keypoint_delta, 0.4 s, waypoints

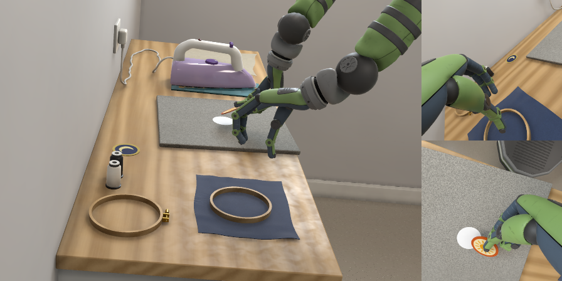R 137 546 1478, -77 62 18, 60 79 -14, 0, tips 16 43 145, 15 57 145, 7 33 73. L 155 495 1113, -24 97 8, 92 26 -30, 51, tips 15 -8 146, 23 -73 144, 6 -74 144. Camera 1527, 5 41 91, 99 -11 0

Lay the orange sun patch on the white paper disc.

R481525530502502500502502500t499510499i502487495m500500496 L500500500496499501504501499t500500500i500500500m500500500
